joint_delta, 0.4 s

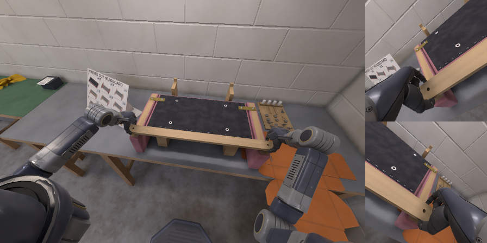R joints 24 24 -1 100 14 -90 -18, 509 -328 197, 0 0 -100, 100 0 0, 27, tips 14 18 124, 15 74 125, 7 45 63, -10 43 56, -22 42 51. L joints 77 61 -87 100 48 -63 22, 508 337 193, 0 0 -100, -100 1 0, 27, tips 16 -18 124, 15 -75 125, 6 -45 63, -10 -42 56, -22 -41 51. Torso joints 701. Base. Camera 111 13 740, 66 10 -75, 16 -99 0

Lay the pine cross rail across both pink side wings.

R500497500502500501500485t502523495i503478495m500500500r500500500l500500500 L498498500495499503498485t501478495i502522495m500501501r500500501l500500500 B500500500
